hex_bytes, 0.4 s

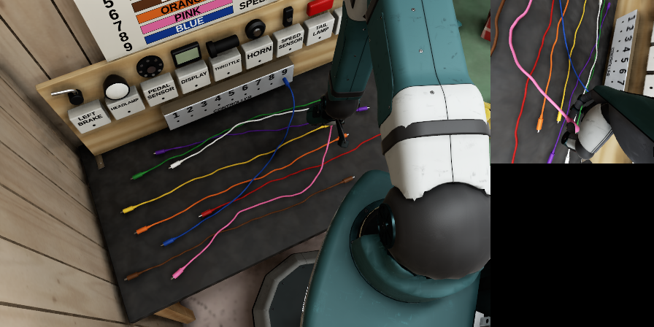R 207 888 563, 58 76 28, -80 47 38, 1, tips 17 34 106, 21 55 109, 6 45 62. Base. Camera 990, -4 90 44, 100 4 0

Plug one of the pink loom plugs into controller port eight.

6D9A2171E79D6C94C7FFF81382E7EB80D7DA7CF800800800800800800
